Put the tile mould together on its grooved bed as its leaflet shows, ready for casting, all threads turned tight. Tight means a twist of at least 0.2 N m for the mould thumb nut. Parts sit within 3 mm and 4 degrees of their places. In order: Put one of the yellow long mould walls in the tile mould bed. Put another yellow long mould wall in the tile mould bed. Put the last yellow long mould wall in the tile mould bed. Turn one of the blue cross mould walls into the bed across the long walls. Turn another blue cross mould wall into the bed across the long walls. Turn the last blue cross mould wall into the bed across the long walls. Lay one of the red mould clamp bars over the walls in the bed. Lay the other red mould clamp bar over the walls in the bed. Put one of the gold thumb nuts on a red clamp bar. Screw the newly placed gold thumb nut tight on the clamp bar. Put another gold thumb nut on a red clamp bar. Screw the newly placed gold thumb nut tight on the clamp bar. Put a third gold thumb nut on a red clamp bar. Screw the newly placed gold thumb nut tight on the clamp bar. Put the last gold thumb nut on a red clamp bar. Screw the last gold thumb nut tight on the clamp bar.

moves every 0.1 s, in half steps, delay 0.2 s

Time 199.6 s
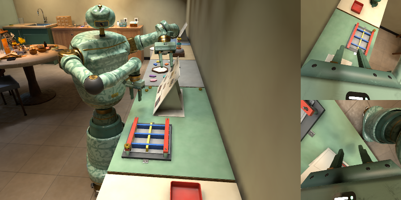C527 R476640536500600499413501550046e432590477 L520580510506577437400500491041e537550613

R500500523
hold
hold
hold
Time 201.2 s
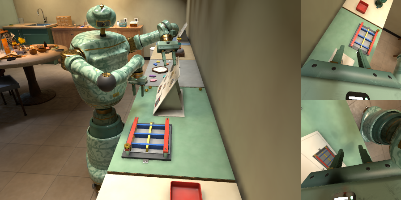C527 R480640550500600499406501534046e445590486 L526580518511577437401500483041e536550620

R497498501 B500500565
B500500571
B499500575
B499500577
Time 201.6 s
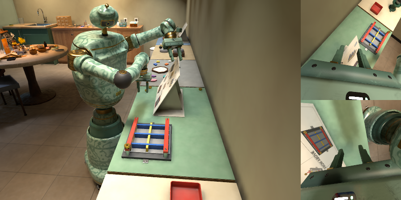C527 R487640564500600499401501516046e464590494 L538580542522577440406500465041e529550642

B500500578
B500500578
B499501575
B499501571
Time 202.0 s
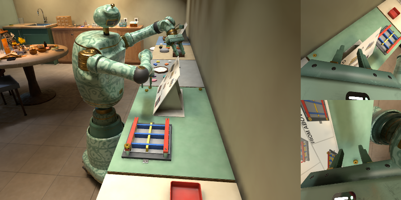C527 R492639584501600499400501493046e486590510 L547580574535577447417500444041e515550669

B500500566
B500500559
B500500551
B500500542
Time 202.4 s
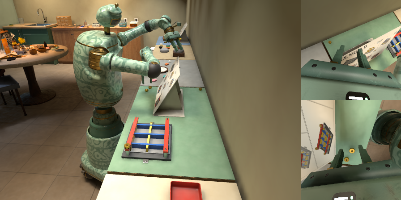C527 R492639602501600499404501472046e502590529 L548580604546577456431500428041e496550691

B500500532
B499500521
B500500510
hold
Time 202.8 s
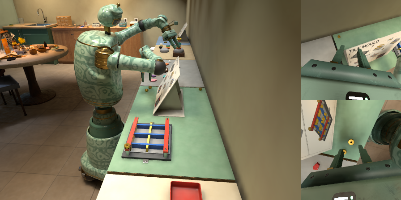C527 R491640612501600499408501461046e510590542 L546580620551577461440500420041e483550702

hold
hold
hold
E499504
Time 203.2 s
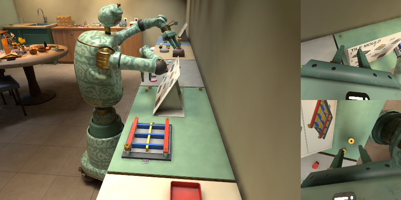C527 R491640612501600500408501460046e511590544 L546580621551577462440500420041e481550703

E491522
E481547
E474565
E475562
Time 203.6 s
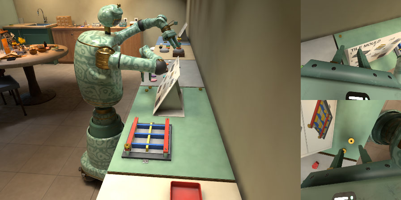C527 R491640612501600500408501460046e511590544 L546580621551577462440500420041e481550703

hold
hold
hold
hold
